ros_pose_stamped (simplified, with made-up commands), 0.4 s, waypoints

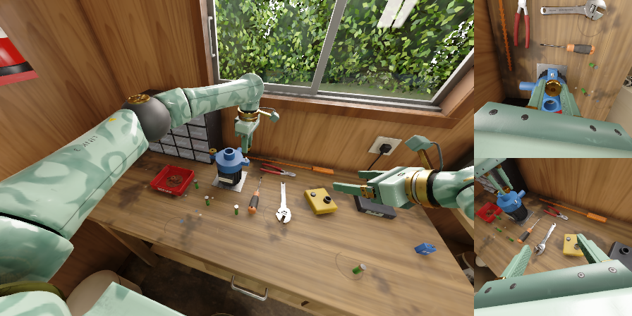R 486 -187 251, 56 51 -65, 67 -74 0, 90. L 600 130 211, 0 0 -100, -99 15 0, 29. Base. Head 17 41. Camera 129 25 576, 72 22 -66, 29 -96 0
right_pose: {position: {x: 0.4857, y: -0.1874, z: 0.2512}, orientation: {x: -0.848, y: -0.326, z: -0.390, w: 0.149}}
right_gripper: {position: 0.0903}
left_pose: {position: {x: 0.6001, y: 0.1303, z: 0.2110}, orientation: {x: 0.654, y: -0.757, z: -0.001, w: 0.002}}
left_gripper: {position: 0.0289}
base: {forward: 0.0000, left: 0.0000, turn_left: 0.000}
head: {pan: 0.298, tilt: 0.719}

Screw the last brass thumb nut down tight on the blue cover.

right_pose: {position: {x: 0.4860, y: -0.1871, z: 0.2513}, orientation: {x: -0.848, y: -0.326, z: -0.390, w: 0.149}}
left_pose: {position: {x: 0.6010, y: 0.1289, z: 0.1930}, orientation: {x: 0.654, y: -0.757, z: -0.001, w: 0.003}}
left_gripper: {position: 0.0158}
base: {forward: 0.0003, left: 0.0005, turn_left: 0.000}
head: {pan: 0.281, tilt: 0.714}
